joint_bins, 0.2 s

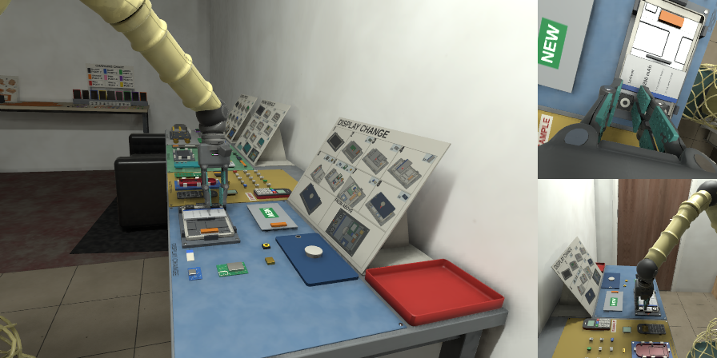R joints 143 -13 37 93 -28 -61 140, 674 144 42, 2 -25 -97, -100 -7 0, 27. Torso joints 437. Base. Camera 613 -692 354, 23 93 -29, 97 -23 5

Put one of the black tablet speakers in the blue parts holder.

128 128 128 128 128 128 128 62 128 128 128 128
